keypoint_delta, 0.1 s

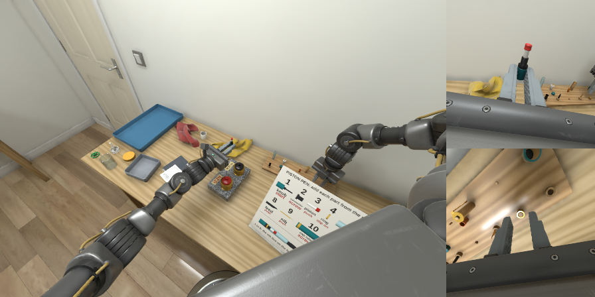R 443 695 415, 0 100 -1, 58 0 -82, 26. L 36 555 517, 70 0 71, 71 0 -70, 12. Base. Head -20 48. Camera 749, 0 74 67, 100 0 0

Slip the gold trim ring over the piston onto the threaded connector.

R499506500500501500500501500 L500500500491500508509500492 B500500500
